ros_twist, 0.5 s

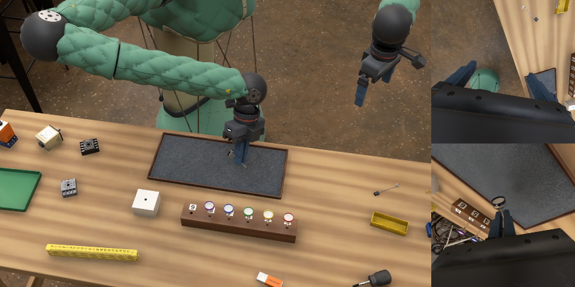R 653 -464 77, 18 -35 -92, 9 94 -34, 5. L 822 -144 234, 0 0 -100, 0 -100 0, 110. Camera 1232 -1063 1165, -47 42 -77, 69 72 -3

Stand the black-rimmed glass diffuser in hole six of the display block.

right_twist: {linear: {x: 0.007, y: -0.145, z: 0.032}, angular: {x: -1.00, y: 0.52, z: 1.26}}
right_gripper: {position: 0.006}
left_twist: {linear: {x: 0.000, y: 0.001, z: 0.000}, angular: {x: 0.00, y: 0.00, z: 0.00}}
left_gripper: {position: 0.110}
